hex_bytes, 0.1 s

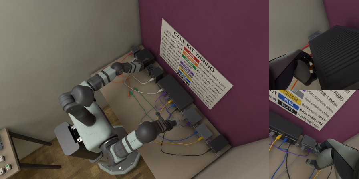R 152 1201 304, -4 97 22, 97 -2 25, 12, tips 12 22 104, 12 57 105, 6 37 62, -8 34 55. L -87 1376 901, 25 94 22, 67 0 -75, 0, tips 10 -30 89, 15 -47 92, 6 -38 53, -9 -37 47. Base. Camera 1411, -8 91 42, 100 9 0

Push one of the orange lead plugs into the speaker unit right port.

802804803800800800D7C8008008008008008008008008008008008007EC7EF7FD8047E3801FFF7E584080C7F37CB81A8008008008008008008038007FB
